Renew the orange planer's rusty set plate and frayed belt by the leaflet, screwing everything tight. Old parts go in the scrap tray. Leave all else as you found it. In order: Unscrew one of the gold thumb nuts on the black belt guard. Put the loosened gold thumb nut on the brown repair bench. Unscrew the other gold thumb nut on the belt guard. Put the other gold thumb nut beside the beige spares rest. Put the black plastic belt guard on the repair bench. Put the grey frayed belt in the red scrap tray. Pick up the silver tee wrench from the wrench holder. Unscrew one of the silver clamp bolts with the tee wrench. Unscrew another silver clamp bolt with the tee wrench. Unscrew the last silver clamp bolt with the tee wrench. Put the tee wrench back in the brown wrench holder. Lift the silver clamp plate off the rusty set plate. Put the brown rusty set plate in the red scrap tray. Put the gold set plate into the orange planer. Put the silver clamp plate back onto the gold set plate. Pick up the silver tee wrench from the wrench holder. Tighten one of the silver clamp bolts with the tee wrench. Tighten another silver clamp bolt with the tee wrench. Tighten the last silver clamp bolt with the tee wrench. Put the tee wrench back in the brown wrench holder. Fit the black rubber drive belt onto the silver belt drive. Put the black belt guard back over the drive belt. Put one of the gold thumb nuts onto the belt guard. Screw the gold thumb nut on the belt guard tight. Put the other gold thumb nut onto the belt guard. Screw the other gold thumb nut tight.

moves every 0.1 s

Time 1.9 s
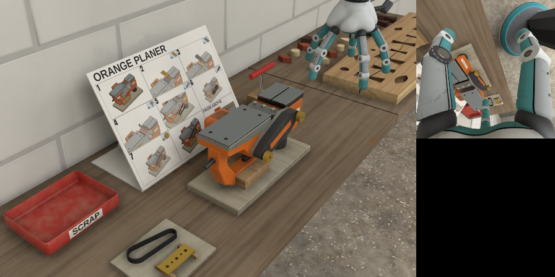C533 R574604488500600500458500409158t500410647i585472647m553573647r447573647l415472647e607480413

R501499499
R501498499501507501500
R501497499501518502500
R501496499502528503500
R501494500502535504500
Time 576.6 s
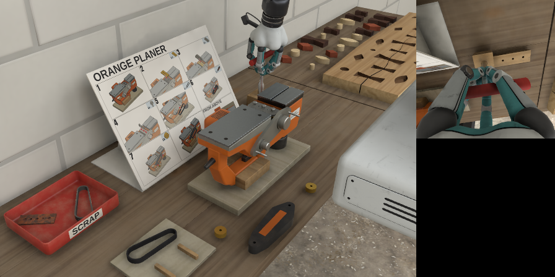C533 R539641564492599514597511479003t500488647i508495650m507504646r498508646l489502646e569524473

hold
R500498499500500500500
R500499499
hold
hold
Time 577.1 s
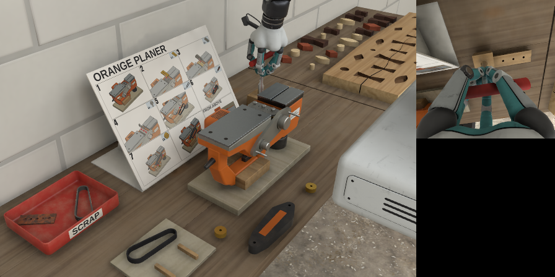C533 R539642565491599514597512479003t500488647i508495650m507504646r498508646l489502646e569524473

hold
R500503498
R500508498l528502479
R500514499
R500517500
R501516499
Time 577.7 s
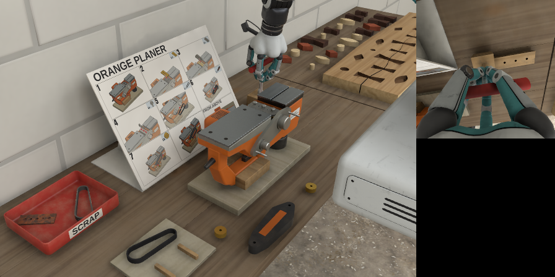C533 R539648565491599514597512479003t500488647i508495650m507504646r498508646l489502646e569529474

R501511498
R500504498
hold
R500498499
hold
Rt500519488i474511481m484482483r511480484l522502485
Rt500507497i490504495m494493496r504493496l508501496
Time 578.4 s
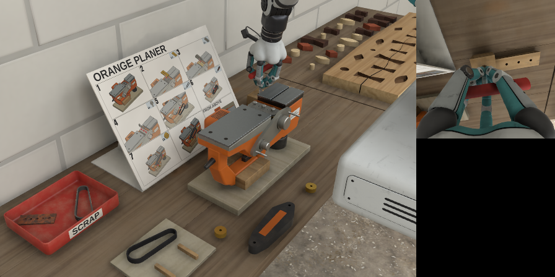C533 R539651564491599514597512479004t500488647i508495650m507505647r498508646l489502646e568531475

Rt500499500i500500499m500501500r500501500l500499500
Ri501500499
Rt500500499i500500498m500500499r500500499l500500499
Rt500498499i503500497m501504499r497501499l499498499
Rt500495499i507500497m502507499r494504499l496495499
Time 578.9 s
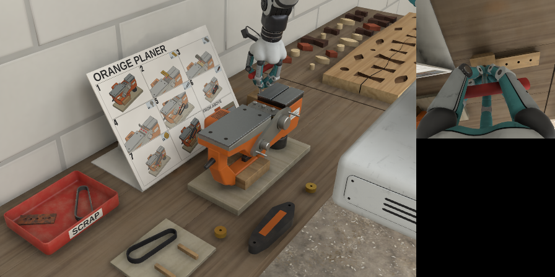C533 R539651564491599514597512479011t500485647i512494648m509508647r495511646l486500646e568531475

Rt500492499i509499498m503509499r492506500l493494500
Rt500490500i511498499m505510500r492508500l490494500
Rt500489500i511497500m506510501r492509501l489494501
Rt500489500i511497500m507511501r492510501l489495501
Rt500489500i511497500m507510500r492510500l488495500
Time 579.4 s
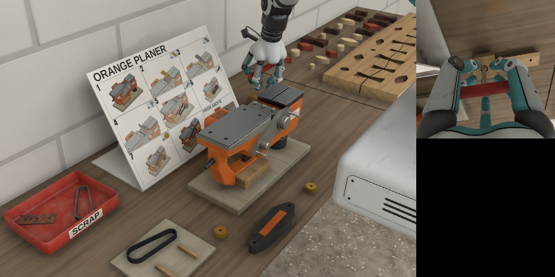C533 R539651564491599514597512479038t500471647i525491647m516521647r485521647l474492647e568531475

Rt500493500i509498500m505508500
Rt500497500r497504500
Rl498499500
hold
hold
R501497499
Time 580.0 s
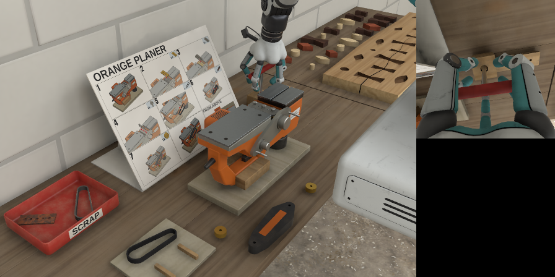C533 R539651564491599514597512479055t500464647i534489647m521529647r480528647l466489646e568531475

R501495498
R501494498
R500494498
R500494498
R501494498
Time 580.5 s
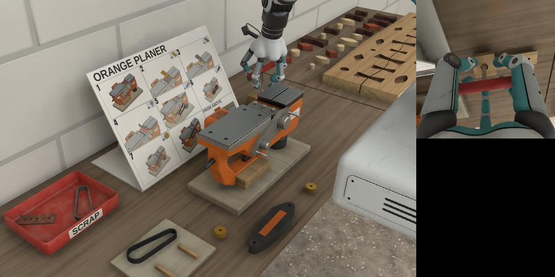C533 R539648564491599515597512479055t500464647i534489647m521529647r480528647l466489646e569529474

R501493498
R501492498
R500490498
R500489497
R501485497
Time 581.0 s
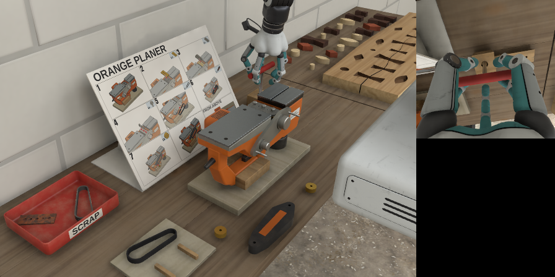C533 R540644563491599515597512479055t500464647i534489647m521529647r480528647l466489646e569525473

R501480496
R502473495
R502468494
R503471495
R502479496
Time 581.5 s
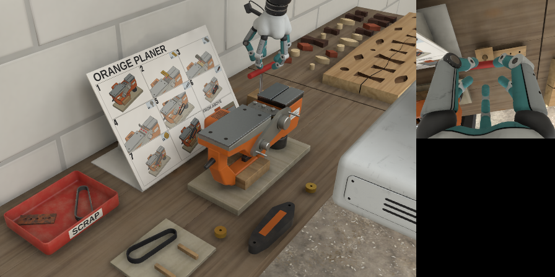C533 R541630561491598515597512479055t500464647i534489647m521529647r480528647l466489646e570515469

R501489497
R501496498
hold
hold
hold
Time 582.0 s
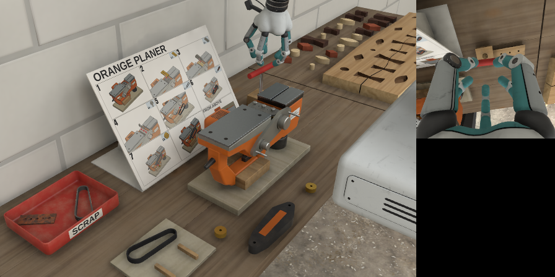C533 R541629561491599514597512479055t500464647i534489647m521529647r480528647l466489646e571514468

hold
hold
hold
hold
hold
R504493496502500502500
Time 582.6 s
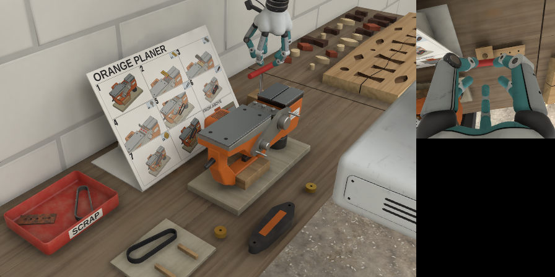C533 R541629561491599514597512479055t500464647i534489647m521529647r480528647l466489646e570514468

R508485492504500504500
R516473486506500507500
R522466481508500510500
R525460479510500512500
R526459478510500512500
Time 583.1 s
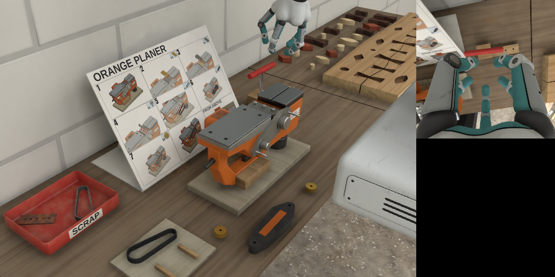C533 R549615554477594527594528481055t500464647i534489647m521529647r480528647l466489646e579495457

R526459478510500512500
R526459478510500512500
R526459478510500513500
R525459478510500513500
R525459479510500512500
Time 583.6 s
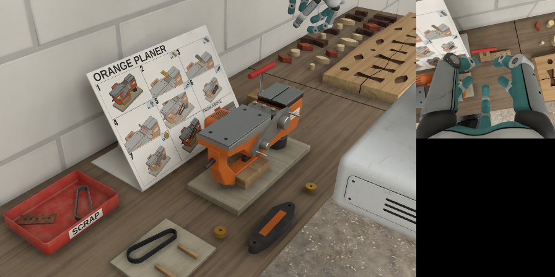C533 R562593544457579543585552488055t500464647i534489647m521529647r480528647l466489646e591478438

R525459479510499512500
R525461479510499512500
R523464480509499512500
R517473485507499509500
R511482491504500506500
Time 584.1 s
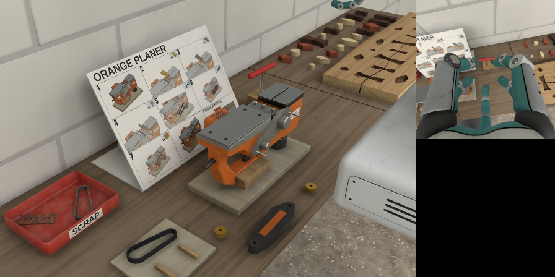C533 R574573534443561555572569499055t500464647i534489647m521529647r480528647l466489646e597471422

R505492496
R501497499
hold
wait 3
R500500499
hold
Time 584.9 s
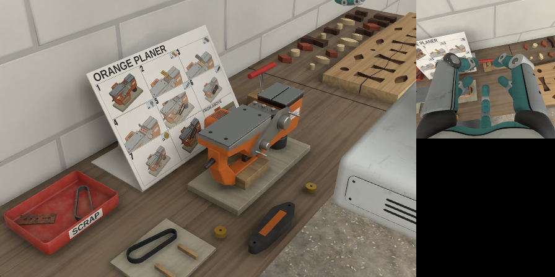C533 R575571533441559556571571500055t500464647i534489647m521529647r480528647l466489646e598470420

R500500500
R500500500
hold
hold
B499501500
B495506500
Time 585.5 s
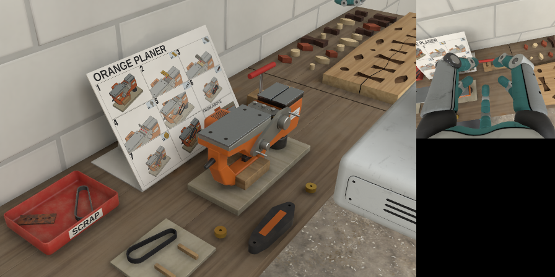C533 R575572533441559556571571500055t500464647i534489647m521529647r480528647l466489646e598470420

B490512500
B485518500
R500497496501500500500 B480524500
B475529500
B471534500
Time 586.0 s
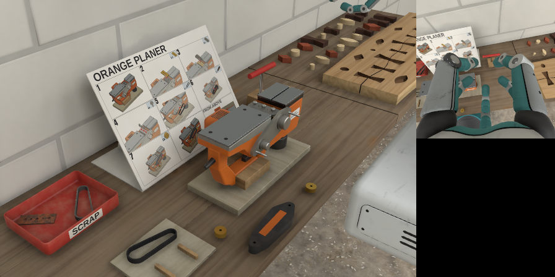C533 R575571517441559556571571500055t500464647i534489647m521529647r480528647l466489646e598470406

B468538500
B466541500
R500499498 B464543500
B462545500
B461546500
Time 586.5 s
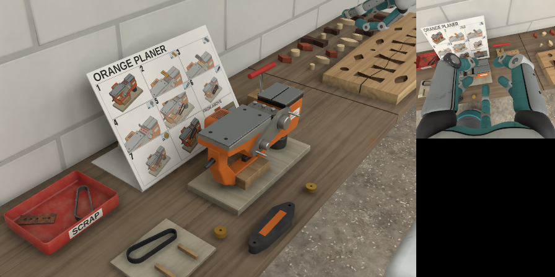C533 R576571487441559556571571500055t500464647i534489647m521529647r480528647l466489646e598470378

B461546500
B462545500
B464543500
R500500500 B467540500
B470537500
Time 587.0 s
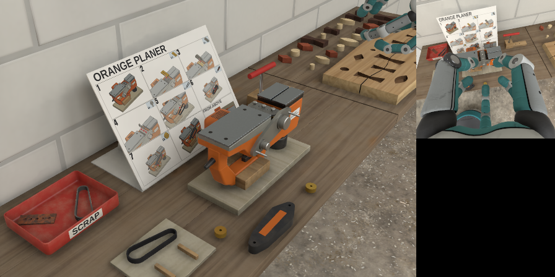C533 R577571459441558556571571500055t500464647i534489647m521529647r480528647l466489646e599470347

B473533500
B477527500
B481521500
B486516500
B492510500
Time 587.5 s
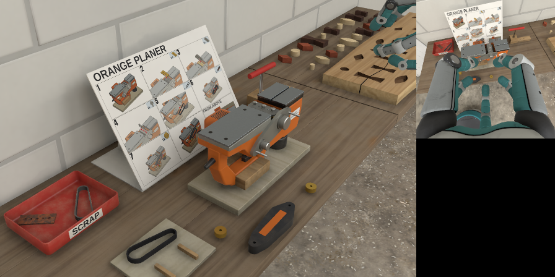C533 R577571441441558556571571500055t500464647i534489647m521529647r480528647l466489646e599470329

hold
hold
hold
hold
hold
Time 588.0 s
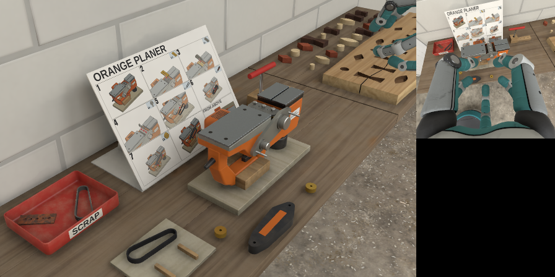C533 R577572441441559556571571500055t500464647i534489647m521529647r480528647l466489646e599470328

hold
R500500499
R500503499e500504500
R500508499e500509500
R500512499e500513500
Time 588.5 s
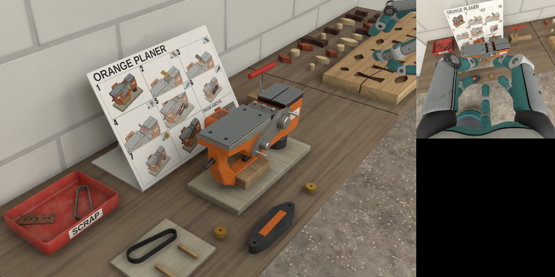C533 R577574441441558556571571500055t500464647i534489647m521529647r480528647l466489646e599472328

R500515500e500516500
R500518500e500519500
R500521499e500521501
R500525499e501522503
R500524499e501522502
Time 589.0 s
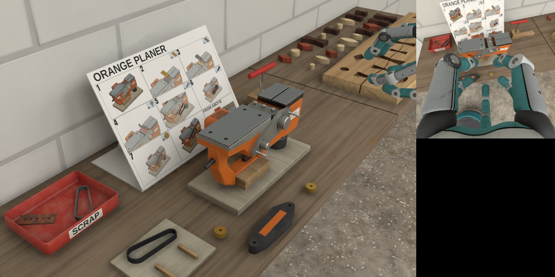C533 R577586441441559556571571500055t500464647i534489647m521529647r480528647l466489646e599482329

R500522499e500522501
R500520499e500521500
R500520499e500521500
R500520500e500521500
R500521500e500521500
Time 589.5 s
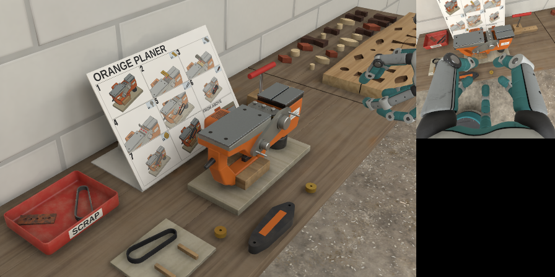C533 R577597441441558556571571500055t500464647i534489647m521529647r480528647l466489646e599494329

R500520499e500521500
R500520499e500521500
R501520499e500521500
R501519499e500521499
R500520499e500521500
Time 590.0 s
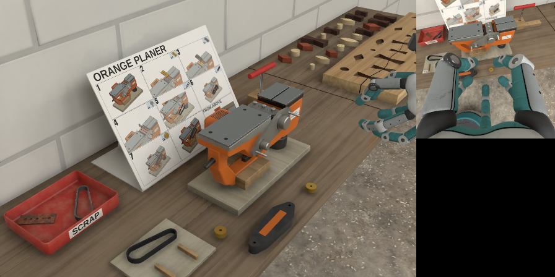C533 R577608441441558556570571500055t500464647i534489647m521529647r480528647l466489646e599505329

R500520499e500521500
R500520500e500521500
R500521500e500521500
R500520499e500521500
R500521499e500521500
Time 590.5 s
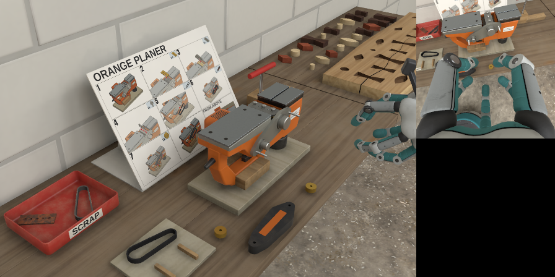C533 R577619441441558556571571500055t500464647i534489647m521529647r480528647l466489646e599516329

R500520499e500521500
R500520499e500521500
R500520500e500521500
R500521500e500521500
R500520499e500521500
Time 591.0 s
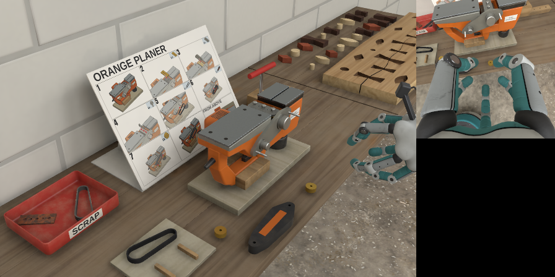C533 R577631441441559556571571500055t500464647i534489647m521529647r480528647l466489646e599528330

R500519499e500520499
R500519499e500521500
R500520500e500521500
R500520500e500521500
R500521499e500521500
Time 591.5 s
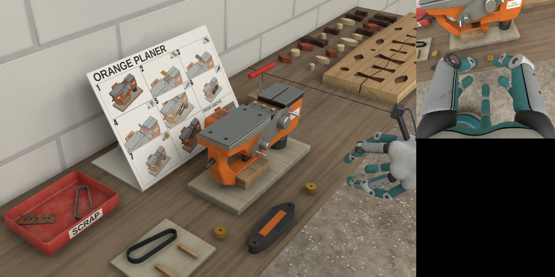C533 R577642441441558556571571500055t500464647i534489647m521529647r480528647l466489646e599539329

R500520499e500521500
R500518499e500520499
R501515500e500519497
R501511499e499517496
R500507499e500511498
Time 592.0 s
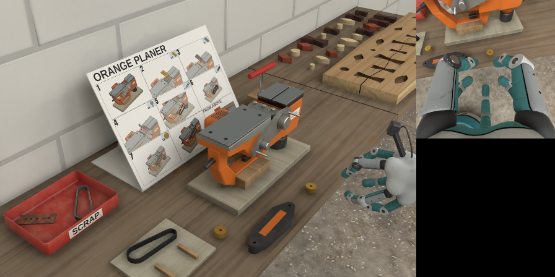C533 R577651441441558556570571500055t500464647i534489647m521529647r480528647l466489646e599549328

hold
R500501500
hold
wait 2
Rt500499500i502499501m501501500r499502500l498499501
Rt500488503i516494504m507510503r492510503l482494504
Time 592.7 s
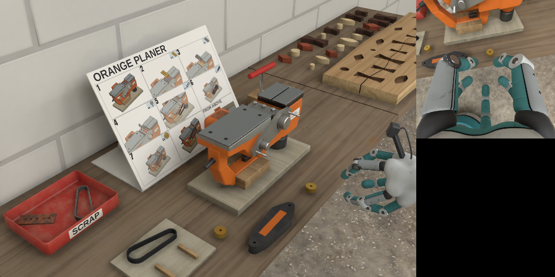C533 R577651441441558556571571500057t500464647i535489647m521530647r479529647l464488647e599550328

Rt500469505i542486502m519525504r481526505l456486502
Rt500458502i563479490m527537501r473537501l434479488
Rt500463497i555482484m525534496r475534496l447483484
Rt500475495i534489484
Ri515495490r493510497l487495491
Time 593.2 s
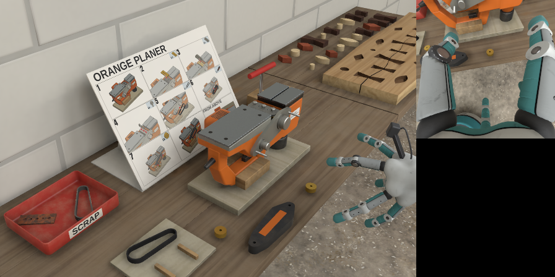C533 R577651441441558556571571500158t500413647i603466637m551571647r448571647l397467637e599550328

Ri510497492l492497494
Rm501501500l494498496
Rt500499500i505498496l495499496
R497499499500498499500t500506500i503499497m498497500r502497500l496499497
R491499497501495495500t500510500m496494500r504495500
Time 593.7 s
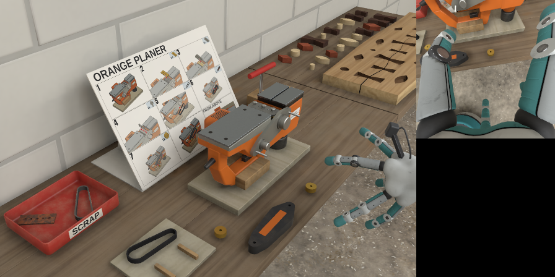C533 R576651441441559555571570501158t500414647i612464630m551571647r448571647l388464630e599550328

R481499494503489491500t500511500m494492500r505493500
R467498489505480485500t500509500m494492500r506492500
R456497486506472481500t500507500m494492500r506492500
R452497485507468481500t500505500m494491500r506492500
R451497485507467482500t500505500m493491500r506492500
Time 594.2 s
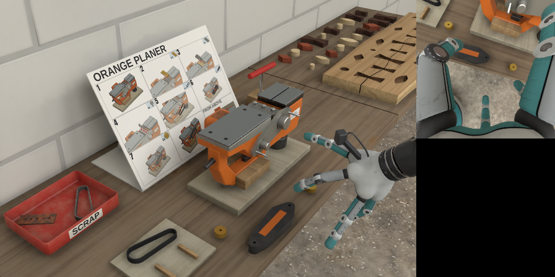C533 R556651434440572535579544543129t500427647i612463629m542558647r457559647l387463629e594549327

R450497485506466484500t500505500m493491500r506492500
R450497485506465485500t500506500m493491500r506492500
R450498486507465487500t500507500m493491500r506492500
R449497487508466487500t500508500m493491500r506491500
R449497489508468487500t500508500m493491500r506491500
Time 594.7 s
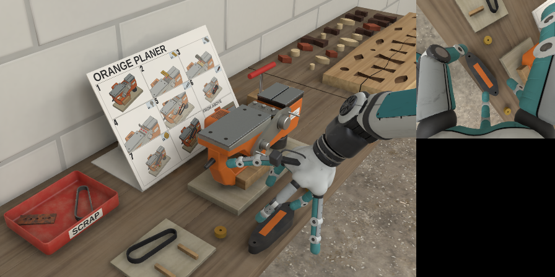C533 R531650426447584512549519585103t500436647i612463629m533545647r465548647l387463629e586551331

R448497490509470487500t500508500m493490500r507491500
R448498492509471487500t500508500m493490500r507491500
R447497493509472486500t500508500m493490500r507491500
R447497493509472485500t500509500m493490500r507490500
R447497493508472485500t500510499m497495499r507490499
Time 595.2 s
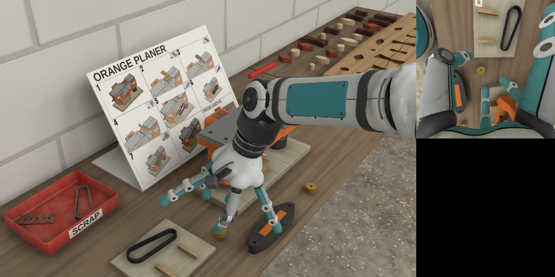C533 R503649422468595503499497600072t500449647i612463629m522531647r475534647l387463629e572556337

R448497494506472486500t500511499m497496499r504495499
R448498495505472486500t500511500m499498500r503496500
R447498495504471486500t500511500
R450503494502473487500t500507498i500500501m495494498r505492498l501500501
R460515495501478489500t500501500m500499500r501499500l500500499
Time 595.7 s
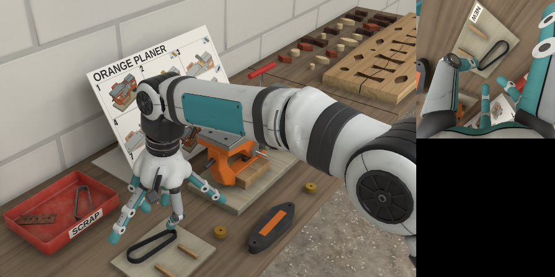C533 R474650418496600500444497583048t500466645i613463628m518525646r482525646l387463629e550572346

R473524497500485493500t500501500
R488523498500492497500t500501501i499500500
R498516500l498499498
Ri501500499m500501500l498499498
R501501500i502499498
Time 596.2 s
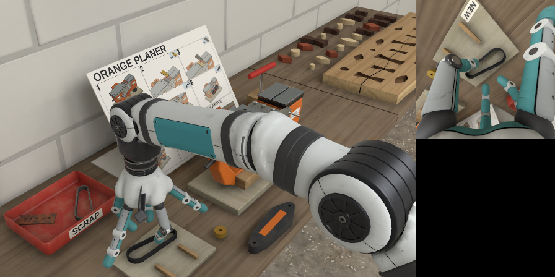C533 R469659418501600500436500576050t500467646i610464632m520527647r481527647l390464632e542581349

Ri502499498l496499496
Ri503499497
hold
hold
R502498500
R503498501
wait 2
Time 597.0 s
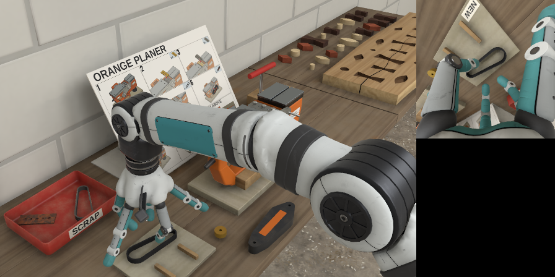C533 R469659418500600500436500577050t500467646i611464631m520527646r481527647l390464632e542580349

hold
R501505500
R501511500
R502516500
R502517500
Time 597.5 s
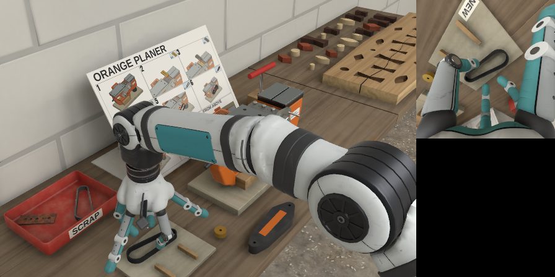C533 R469664418500600500436500577050t500467646i611464631m520527646r481527647l390464632e542581349

R502515501
R501511500
R501505500
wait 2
Rt500501500m499499500r501498500l497499497
Rt500505500m497496500r503495500
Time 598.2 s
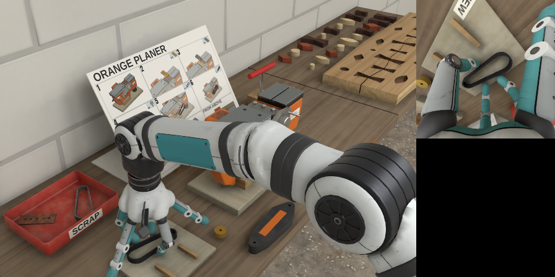C533 R469668418500600500436500577050t500467646i611464631m519527646r481527647l390464632e541582350

hold
Rt500505500m497496500r503495500l498499498
Rt500505500m497496500r504495500
Rt500505500m497496500r504495500
Rt500499500m500499500r504495500
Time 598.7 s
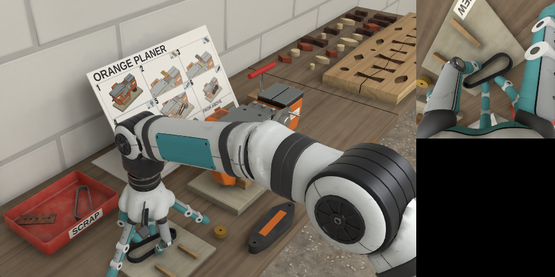C533 R469668418500600500436500577036t500474647i611464631m516522647r486520647l389464631e541582350

Rt500504498i502500498m498497498r502497498
Rt500512494i499500500m494491495r506492494l501500501
Rt500519491i496501503m491487493r508488492l504501503
Rt500520489i495502504m491486492r509486491l507502506
Rt500519490i496502504m492487493r508486492l506502505
